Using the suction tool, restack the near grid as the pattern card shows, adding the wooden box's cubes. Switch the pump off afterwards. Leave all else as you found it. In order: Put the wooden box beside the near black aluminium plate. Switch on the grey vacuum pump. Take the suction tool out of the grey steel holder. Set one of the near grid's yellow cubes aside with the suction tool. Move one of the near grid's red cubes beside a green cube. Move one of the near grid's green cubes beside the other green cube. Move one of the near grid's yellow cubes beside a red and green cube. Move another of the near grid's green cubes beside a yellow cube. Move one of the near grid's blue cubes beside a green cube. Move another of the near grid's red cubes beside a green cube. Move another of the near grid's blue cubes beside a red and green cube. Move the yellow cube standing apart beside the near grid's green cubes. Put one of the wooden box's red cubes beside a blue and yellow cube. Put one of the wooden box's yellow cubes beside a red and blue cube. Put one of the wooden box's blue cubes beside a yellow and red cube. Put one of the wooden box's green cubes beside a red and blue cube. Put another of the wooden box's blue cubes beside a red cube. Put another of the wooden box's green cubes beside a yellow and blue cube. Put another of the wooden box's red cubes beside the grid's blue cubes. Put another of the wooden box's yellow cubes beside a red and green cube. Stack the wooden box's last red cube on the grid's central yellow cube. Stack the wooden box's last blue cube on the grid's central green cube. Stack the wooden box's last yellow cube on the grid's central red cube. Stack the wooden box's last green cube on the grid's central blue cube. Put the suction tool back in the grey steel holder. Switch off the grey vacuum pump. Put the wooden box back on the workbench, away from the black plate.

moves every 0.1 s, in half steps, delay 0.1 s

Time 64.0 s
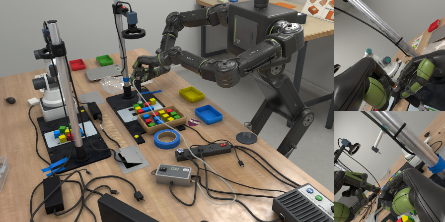C531 R458676621490500401401495510018t515528625i521561625m503560625r487559622l472557609e511636720 L460667617444583502577553465000t521456580i517453624m506456574r490460566l478461560e553639546

R502474499 L504476498
R502470499e497480504 L504464498
R503470494e496482502 L502454495
R500478466 L498460467i499499500
R494492439500498500500 L493474438
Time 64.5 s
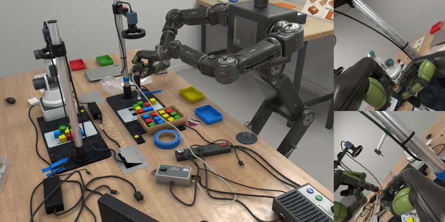C531 R458669620490500401401495510018t514528625i521561625m503560625r487559622l472557609e510633720 L460658616444583502577553465000t521456580i517452625m506456574r490460566l478461560e553633544

R492496436 L491486434i500499500e517478464
R494500451 L494496451e513486474
R498498476 L498496476i500498501
Li500498501
R504496503
